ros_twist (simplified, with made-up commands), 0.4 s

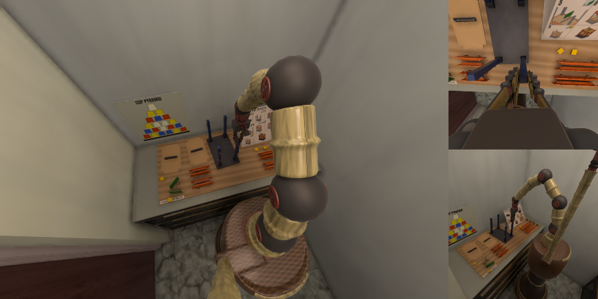R 552 -60 283, 0 1 -100, 9 -100 -1, 19. Base. Camera 45 173 1054, 51 -14 -85, -26 -96 0

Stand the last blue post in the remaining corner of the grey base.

twist: {linear: {x: 0.002, y: -0.001, z: -0.048}, angular: {x: 0.00, y: 0.00, z: 0.00}}
gripper: {position: 0.000}
cmd_vel: {linear: {x: 0.000, y: 0.000}, angular: {z: 0.000}}
